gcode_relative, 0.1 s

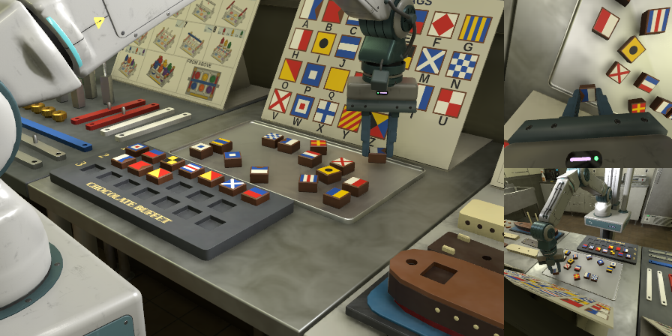R 730 23 35, 1 0 -100, -62 78 -1, 29. Camera -62 -542 423, 61 68 -41, 74 -67 -2

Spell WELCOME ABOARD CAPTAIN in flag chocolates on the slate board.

G91 G1 X-3.9 Y2.0 Z10.9 A0.0 B0.0 C-0.5 S0.0
